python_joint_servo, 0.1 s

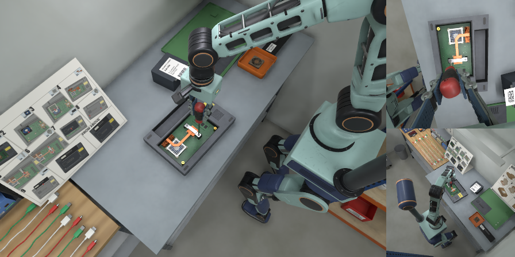R joints -19 16 16 105 -5 60 -58, 405 240 192, 0 0 -100, 100 10 0, 31. Torso joints 356. Base. Camera 177 574 884, 27 -36 -89, -79 -61 0
arm.servo_j([-0.327, 0.274, 0.288, 1.836, -0.092, 1.049, -1.020])
arm.gripper.move(0.031)
torso.move(0.356)
base.move(0.000, 0.000, 0.000)

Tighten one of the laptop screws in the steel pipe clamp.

arm.servo_j([-0.260, 0.282, 0.369, 1.834, -0.121, 1.050, -1.500])
arm.gripper.move(0.000)
